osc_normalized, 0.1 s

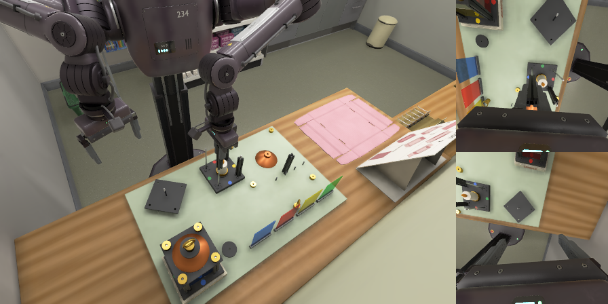R 403 -249 322, 0 0 -100, 41 -91 0, 110. L 461 26 231, 0 1 -100, -99 -15 0, 16. Base. Camera 880 -174 818, -55 30 -78, 41 91 6

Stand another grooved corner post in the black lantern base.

[0.000, 0.000, 0.000, 0.000, 0.000, 0.000, -1.00, 0.000, -0.003, -0.062, 0.000, 0.000, 0.000, 0.81, 0.000, 0.000, 0.000]
